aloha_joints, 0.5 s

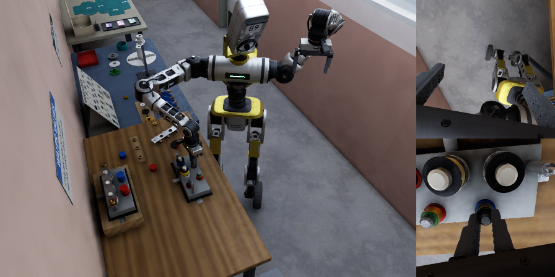R joints 92 44 -107 106 -93 75 -66, 421 -178 937, 0 0 -100, -78 -62 1, 17. L joints 9 144 26 92 -30 112 -156, 274 296 1380, 0 0 -100, 0 -100 0, 110. Torso joints 468. Base. Camera 1439 64 2097, -71 -12 -70, -14 99 -3
[0.153, 2.506, 0.454, 1.601, -0.518, 1.950, -2.730, 1.00, 1.610, 0.765, -1.876, 1.858, -1.620, 1.301, -1.145, 0.16, 0.468, 0.000, 0.000, 0.000]

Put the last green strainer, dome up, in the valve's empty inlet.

[0.154, 2.506, 0.454, 1.601, -0.517, 1.950, -2.730, 1.00, 1.603, 0.763, -1.878, 1.855, -1.629, 1.294, -1.144, 0.29, 0.468, 0.000, 0.000, 0.000]
